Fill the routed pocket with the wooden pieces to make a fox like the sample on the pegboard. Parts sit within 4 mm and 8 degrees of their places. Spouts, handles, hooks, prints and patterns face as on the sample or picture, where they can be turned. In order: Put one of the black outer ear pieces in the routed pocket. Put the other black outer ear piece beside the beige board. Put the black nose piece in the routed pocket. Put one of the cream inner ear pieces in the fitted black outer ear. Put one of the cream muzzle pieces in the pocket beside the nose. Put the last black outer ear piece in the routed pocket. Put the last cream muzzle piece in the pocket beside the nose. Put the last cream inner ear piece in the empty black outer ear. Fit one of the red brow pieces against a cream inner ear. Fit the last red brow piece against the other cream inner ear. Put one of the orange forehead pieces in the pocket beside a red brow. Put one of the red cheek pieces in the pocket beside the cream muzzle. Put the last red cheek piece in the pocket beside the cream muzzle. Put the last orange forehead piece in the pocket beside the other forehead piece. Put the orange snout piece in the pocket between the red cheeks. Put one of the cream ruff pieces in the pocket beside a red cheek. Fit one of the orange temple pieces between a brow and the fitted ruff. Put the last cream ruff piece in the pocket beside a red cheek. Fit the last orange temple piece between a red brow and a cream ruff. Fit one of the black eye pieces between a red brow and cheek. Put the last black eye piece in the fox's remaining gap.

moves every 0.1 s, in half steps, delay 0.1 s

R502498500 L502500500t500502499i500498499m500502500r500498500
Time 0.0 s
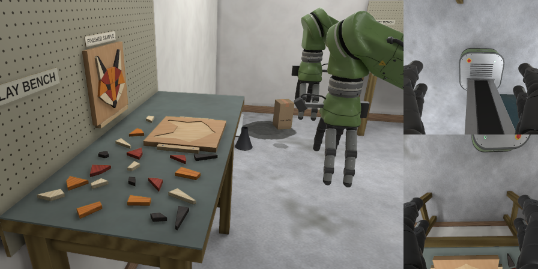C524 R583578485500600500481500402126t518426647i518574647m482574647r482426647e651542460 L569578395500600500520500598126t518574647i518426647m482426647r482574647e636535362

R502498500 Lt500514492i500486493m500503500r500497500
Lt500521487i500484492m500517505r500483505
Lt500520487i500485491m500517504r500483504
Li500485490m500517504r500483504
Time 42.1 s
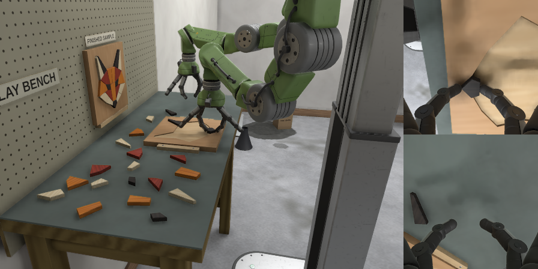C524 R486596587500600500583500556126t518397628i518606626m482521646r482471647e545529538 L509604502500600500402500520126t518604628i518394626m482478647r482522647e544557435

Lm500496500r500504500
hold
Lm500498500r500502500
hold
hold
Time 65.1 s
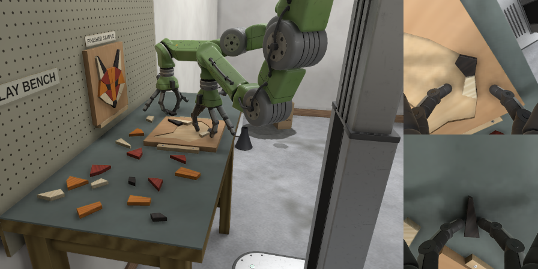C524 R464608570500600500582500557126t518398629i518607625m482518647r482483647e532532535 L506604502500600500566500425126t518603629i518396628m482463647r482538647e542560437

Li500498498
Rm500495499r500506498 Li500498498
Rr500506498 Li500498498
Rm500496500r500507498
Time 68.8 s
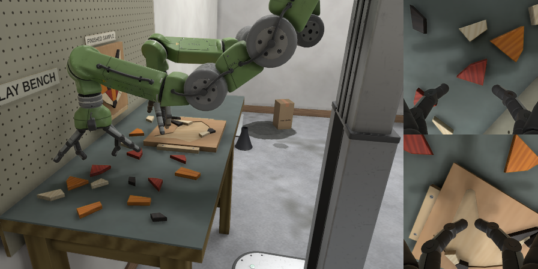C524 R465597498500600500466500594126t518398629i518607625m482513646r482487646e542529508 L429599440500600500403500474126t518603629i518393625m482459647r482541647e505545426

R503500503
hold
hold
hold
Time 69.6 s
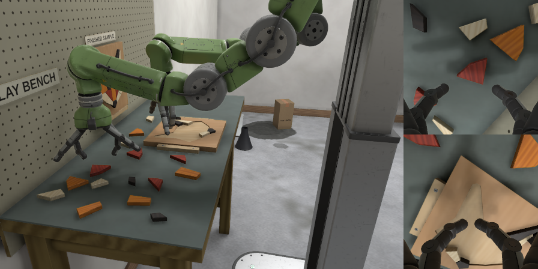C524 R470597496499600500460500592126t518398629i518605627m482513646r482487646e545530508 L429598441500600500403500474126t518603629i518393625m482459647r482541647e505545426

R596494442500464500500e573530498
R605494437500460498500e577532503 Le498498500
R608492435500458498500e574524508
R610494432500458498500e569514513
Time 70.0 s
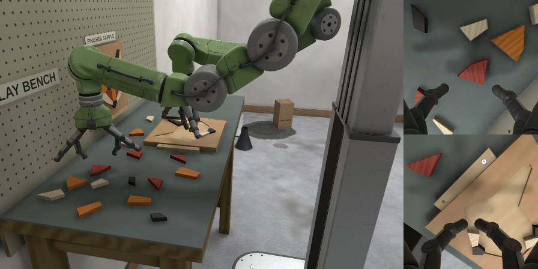C524 R489595483499600500438500578126t518398629i518603628m482513646r482487646e561535508 L429598441500600500403500474126t518603629i518393625m482459647r482541647e504546426

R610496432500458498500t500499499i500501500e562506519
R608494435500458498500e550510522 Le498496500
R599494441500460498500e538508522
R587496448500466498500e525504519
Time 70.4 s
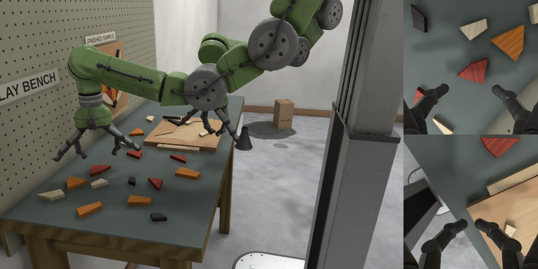C524 R511594470499600500418499557126t518397628i518604627m482513646r482487646e574537512 L429598441500600500403500474126t518603629i518393625m482459647r482541647e504545426

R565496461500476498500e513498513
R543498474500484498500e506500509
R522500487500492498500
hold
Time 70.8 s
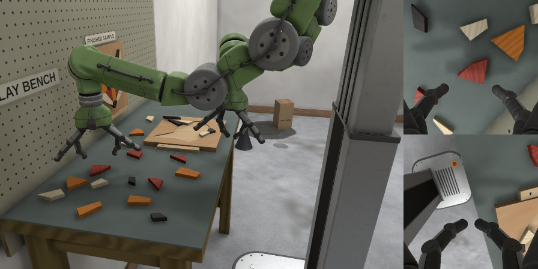C524 R522593463499600500410499543126t518397628i518604628m482513646r482487646e578537515 L429598441500600500403500474126t518603629i518393625m482459647r482541647e504545426

hold
hold
R491500514500512500500
R476498532500528500500
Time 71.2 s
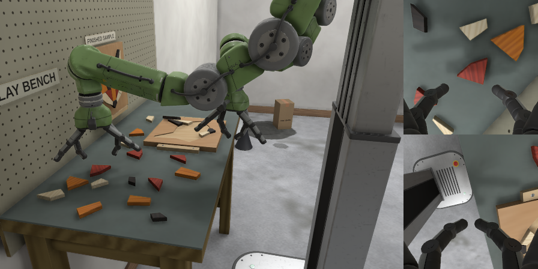C524 R522593463500600500410500543126t518397628i518604628m482513646r482487646e578537515 L429598441500600500403500474126t518603629i518393625m482459647r482541647e504545426

R457498557500550500500
R441500575500566500500
R428500592500582500500
R420500602500590502500
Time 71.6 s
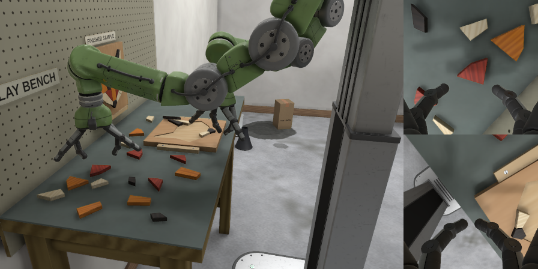C524 R512593475501600500432501573126t518397628i518604628m482513646r482487646e578538515 L429598441500600500403500474126t518603629i518393625m482459647r482541647e504545426

R415498607502594502500
R413498608502596502500
R415498607502596502500
R415498607502596502500
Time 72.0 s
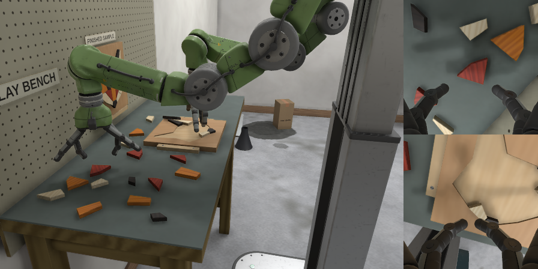C524 R495593497500600499492501600126t518397628i518604628m482513646r482487646e571540512 L429598441500600500403500474126t518603629i518393625m482459647r482541647e504545426

R416498609502596502500
R417498607502594502500
R423498597502586502500
R433498583502574502500
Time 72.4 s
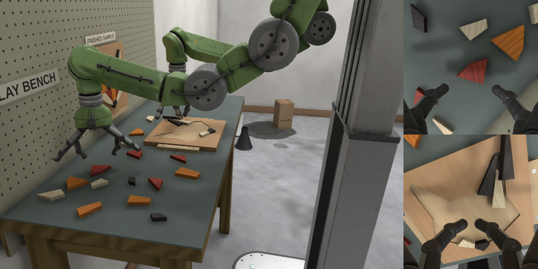C524 R478593518501600499556500583126t518397628i518604628m482513646r482487646e556541513 L429598441500600500403500474126t518603629i518393625m482459647r482541647e504545426

R452498562502556502500
R468498540502538502500
R486498520502518502500
R497496505500506502500
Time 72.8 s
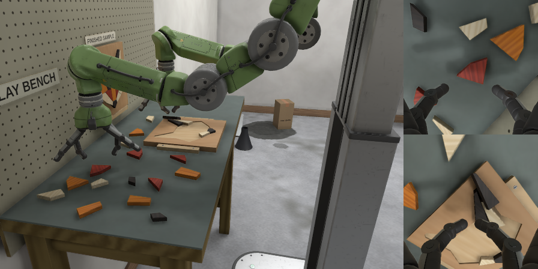C524 R468593530501600500582500558126t518397628i518604628m482513646r482487646e544540517 L429598441500600500403500474126t518603629i518393625m482459647r482541647e505545426

R502498500
hold
R502500500500502500500
R502498500500514500500
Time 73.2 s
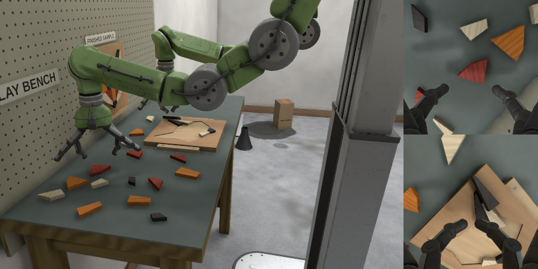C524 R468593530500600500582500557126t518397628i518604628m482513646r482487646e544540518 L429598441500600500403500474126t518603629i518393625m482459647r482541647e505545426

R502498502498530500500
R502498502494554501500
R502498502492574500500
R503496503489590498500
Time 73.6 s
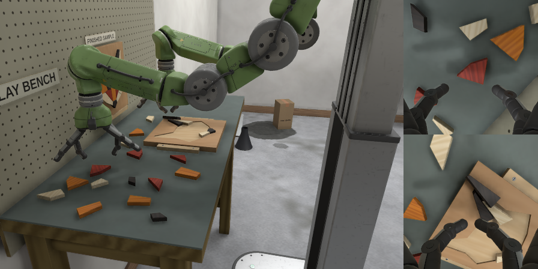C524 R468593530499600497595502532126t518397628i518604628m482513646r482487646e544541518 L429598441500600500403500474126t518603629i518393625m482459647r482541647e505545426

R501496504489600496500
R503496503487604495500
R503498503486606493500
R503496503486606491500
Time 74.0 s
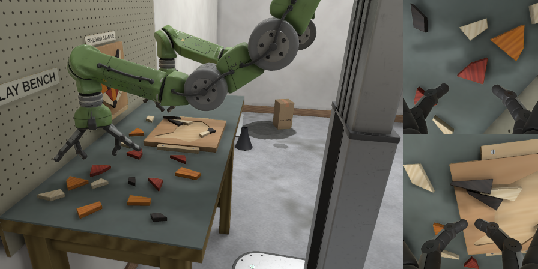C524 R468593531498599490593498463126t518397628i518604628m482513646r482487646e544544520 L429598441500600500403500474126t518603629i518393625m482459647r482541647e505545426

R501496504487606487500
R503496503486604485500
R501496504484604485500
R503498505484604483500
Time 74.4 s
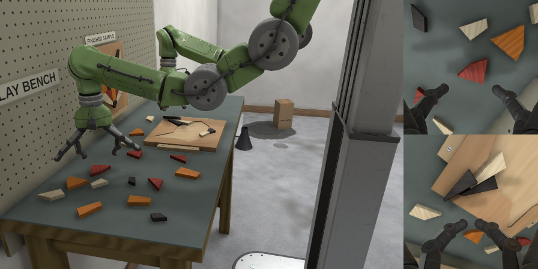C524 R468592531496598482542485411126t518397628i518604628m482513646r482487646e543547522 L429598441500600500403500474126t518603629i518393625m482459647r482541647e505545426

R503496503483604479500
R503496503483602477500
R501496504484602475500
R503498503484602473500
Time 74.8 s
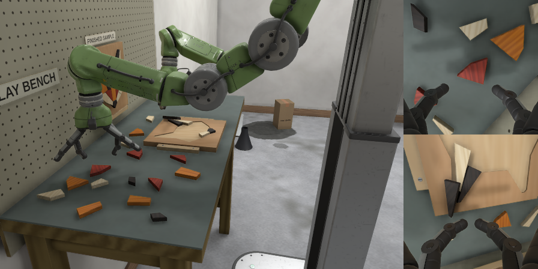C524 R468592532494596474469474409126t518397628i518604628m482513646r482487646e543549524 L429598441500600500403500474126t518603629i518393625m482459647r482541647e505545426

R503496503482602473500
R503496503481600471500
R503496503480600468500
R501498504480600466500
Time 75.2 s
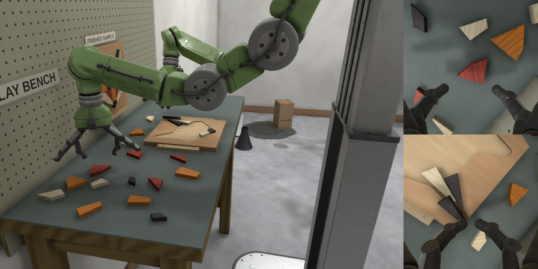C524 R468591533492594467413478457126t518397628i518604628m482513646r482487646e543551525 L429598441500600500403500474126t518603629i518393625m482459647r482541647e505545426

R501498504482598465500
R503498503482588467500
R502496502485576469500
R502496502488556476500
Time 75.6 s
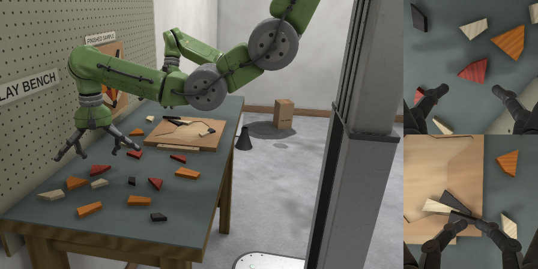C524 R468591533491591460402500522126t518397628i518604628m482513646r482487646e542553527 L429598441500600500403500474126t518603629i518393625m482459647r482541647e505545426

R502498502493536485500
R504500499494518493500
R502498500
hold
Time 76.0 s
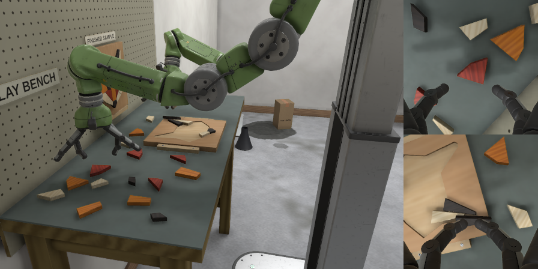C524 R468591533490590457411511544126t518397628i518604628m482513646r482487646e542553528 L429598441500600500403500474126t518603629i518393625m482459647r482541647e505545426

hold
L520498500500492500500t500497502i500502502
L543496501500482500500
L575496504500470500500i500502502
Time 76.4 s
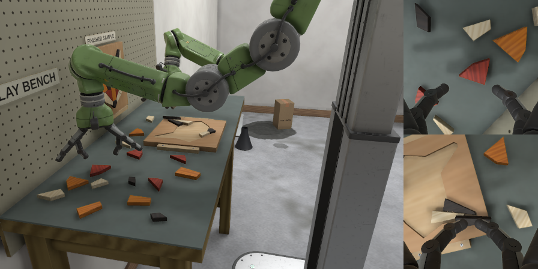C524 R468591534490590457411511543126t518397628i518604628m482513646r482487646e542553528 L431598441500600500405500470126t518602630i518394626m482459647r482541647e506546426

L599492504500460500500t500498501i500502502
L622492505500450500500
L633492507500444500500t500499500
L637494506500440498500
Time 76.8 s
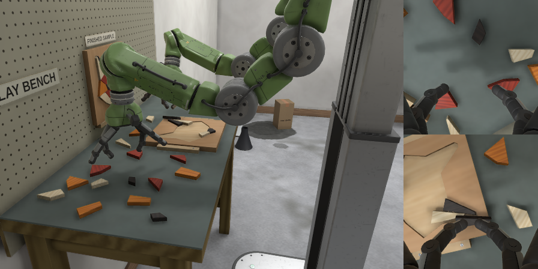C524 R468591534490590457411511543126t518397628i518604628m482513646r482487646e542553528 L452597442499600500418499443126t518599631i518396628m482459647r482541647e522553424

L637494506499440496500i500500499
Re498502500 L639494506501440496500e612502471
Re500494500 L635494509502440498500i500500499e611488465
L617494519500440498500
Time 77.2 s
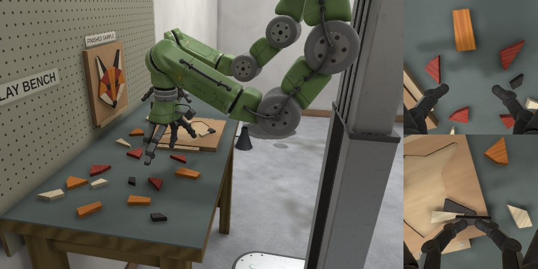C524 R468591534490590457411511543126t518397628i518604628m482513646r482487646e542553528 L480595443499600500449500414126t518599631i518397628m482459647r482541647e546557419

L600494527500442498500
L610496516502446498500i500499500
L623496499502454498500
L608498488502466498500
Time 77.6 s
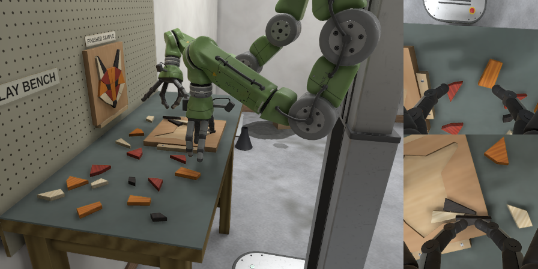C524 R468591534490590457411511543126t518397628i518604628m482513646r482487646e542552528 L503593447499600500486500401126t518599631i518396628m482459647r482541647e563556411

L577498487502478498500
L539500491500488498500
L514500497
L502502502
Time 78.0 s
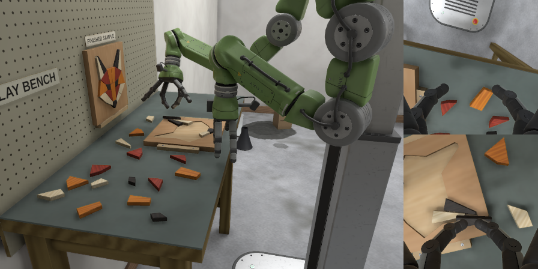C524 R468591533490590457411511543126t518397628i518604628m482513646r482487646e542552528 L516593445499600500500500400126t518599631i518396628m482459647r482541647e574555400

hold
L502500500
L504498499502504500500
L504500499500518500500
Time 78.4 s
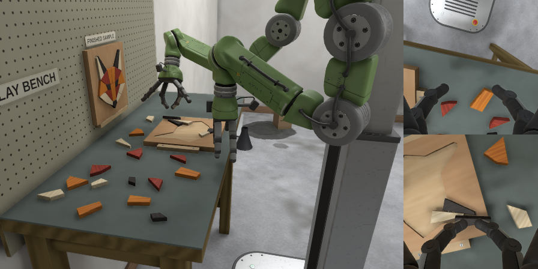C524 R468591534490590457411511543126t518397628i518604628m482513646r482487646e542552528 L516593445500600500500500400126t518599631i518396628m482459647r482541647e573555400

Re500502500 L502500502500538500500e500488498
L503500505500568500500
L504500507500592500500
L506500507500602500500
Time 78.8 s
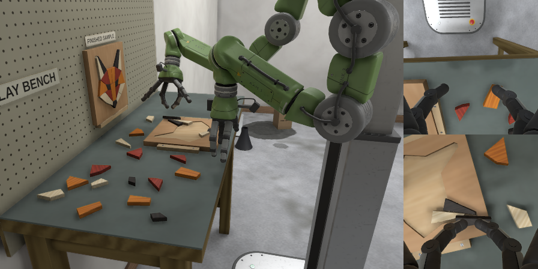C524 R468591534490590457411511543126t518397628i518604628m482513646r482487646e542552528 L516593446500600500465500406126t518599631i518396628m482459647r482541647e574553400

L508498506500598500500
L507498503500578500500
L504500501500552500500
L504500499500526500500
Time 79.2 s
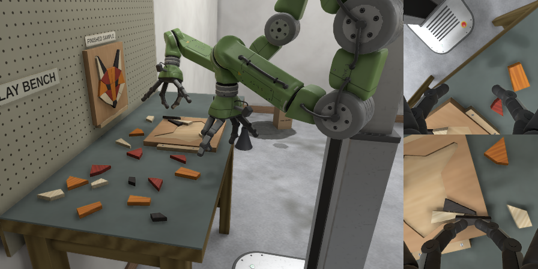C524 R468591534490590457411511543126t518397628i518604628m482513646r482487646e542552528 L517593447500600500417500444126t518599631i518396628m482459647r482541647e573551399

hold
hold
hold
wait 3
L502500498
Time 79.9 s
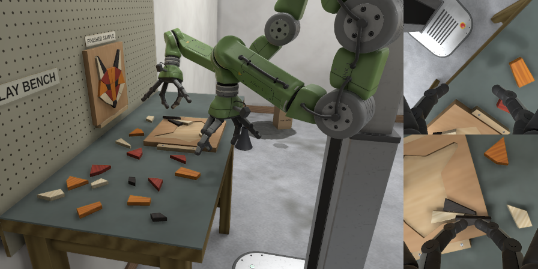C524 R468591534490590457411511543126t518397628i518604628m482513646r482487646e542552528 L517593447500600500413500450126t518599631i518396628m482459647r482541647e573551399

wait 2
L502500500
Rm500509500r500491500
Rm500510501r500490501
Rm500513502r500487502
Rm500514502r500486502
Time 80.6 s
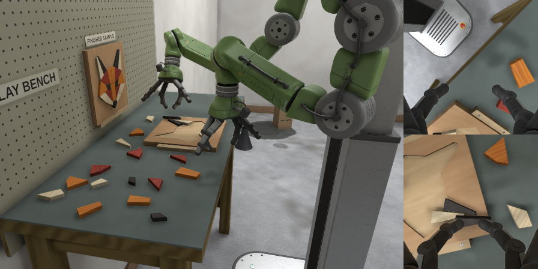C524 R468591534490590457411511543126t518397628i518604628m482520647r482480647e542552528 L517593447500600500413500450126t518599631i518396628m482459647r482541647e574551399

Rm500513501r500487501
Rm500512500r500488500
Rt500501501m500511500r500489500
Rm500511499r500489499
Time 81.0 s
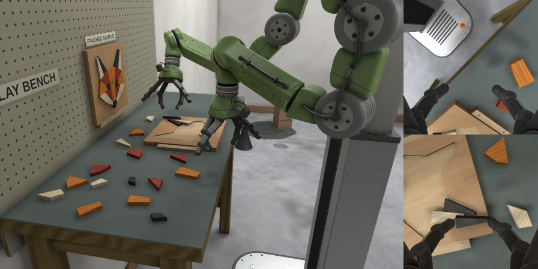C524 R468591534490590457411511543126t518397628i518604628m482535648r482465648e542552528 L517593447500600500413500450126t518599631i518396628m482459647r482541647e574551399

Rt500502501m500511499r500489499
Rm500510499r500490499
Rt500502501m500507499r500493499
Rt500502501
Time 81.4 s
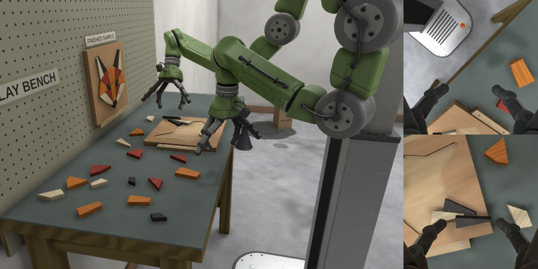C524 R468591534490590457411511543126t518399630i518604628m482547647r482453647e542552528 L517593447500600500413500450126t518599631i518396628m482459647r482541647e574551399

hold
R502500500t500502502i500502498
R504512499501498506500t500502502
R503526497503498512500t500501501i500502498
R505536497503498512500t500499499i500502498
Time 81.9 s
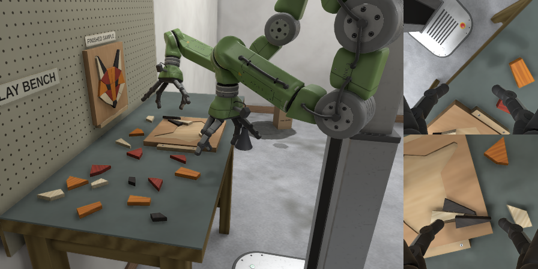C524 R468592534489590458410509543126t518401632i518605627m482550647r482451647e542553528 L517593447500600500413500450126t518599631i518396628m482459647r482541647e574551399

R504534499502498510500
R504526499t500499499
R502518500
R502510500 L500500500
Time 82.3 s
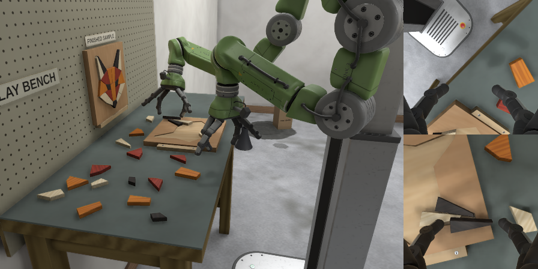C524 R468599533484590459409503542126t518401631i518606625m482550647r482451647e547556526 L517593447500600500413500450126t518599631i518396628m482459647r482541647e574551399

hold
R502500500t500501500
hold
hold
hold
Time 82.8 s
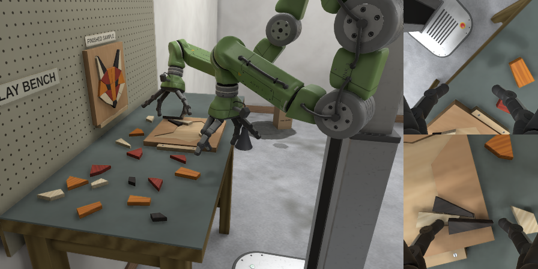C524 R468600533484590459409503542126t518402631i518607625m482550647r482451647e547556526 L517593447500600500413500450126t518599631i518396628m482459647r482541647e573551399

R500500500497500495500
R498502500493502489500
R498502502496502491500t500500501
hold
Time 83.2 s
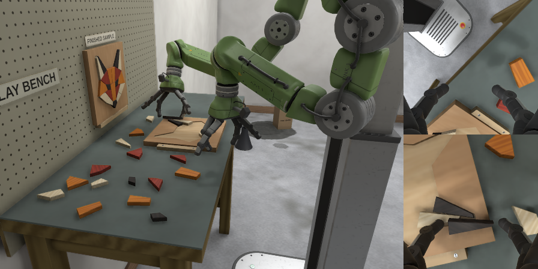C524 R468601533488589456410509542126t518402631i518607625m482550647r482451647e545555527 L517594447500600500413500450126t518599631i518396628m482459647r482541647e573551399

R502498500
R502496498500500500500t500500499
hold
R502498500t500500499m500493500r500507500
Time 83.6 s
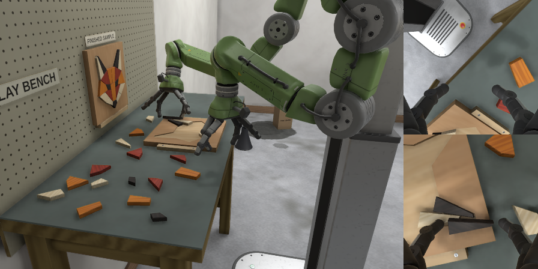C524 R468601534489589456410509542126t518402631i518607625m482550647r482451647e544554528 L517593447500600500413500450126t518599631i518396628m482459647r482541647e573551399

hold
Rt500501501m500493500r500507500
Rm500494500r500506500
hold
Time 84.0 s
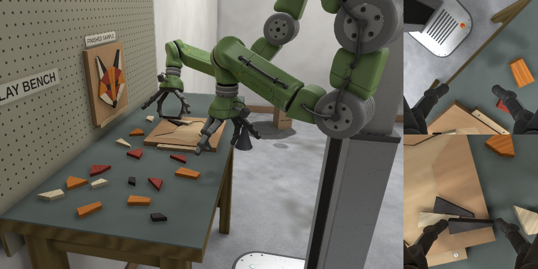C524 R468601534489589456410510542126t518402631i518607625m482543647r482457647e544554528 L517594447500600500413500450126t518599631i518396628m482459647r482541647e573551399

Rt500501501m500495499r500505499
Rt500502501m500493499r500506499
Rt500502502r500507499
Rt500503502
Rm500493500
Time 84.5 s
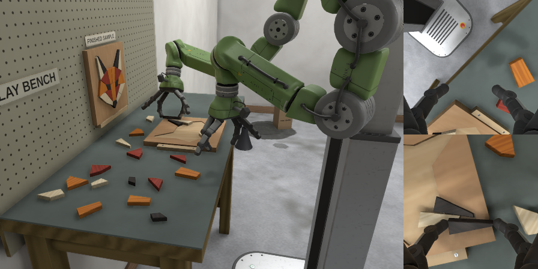C524 R468601534489589456410510542126t518405633i518607625m482542646r482458646e544554528 L517594447500600500413500450126t518599631i518396628m482459647r482541647e574551399

hold
hold
R502496500 L473500500500508500500t500497503i500499499
R502490498 L441502501500518500500
R502484491502496502500 L399504496500530500500
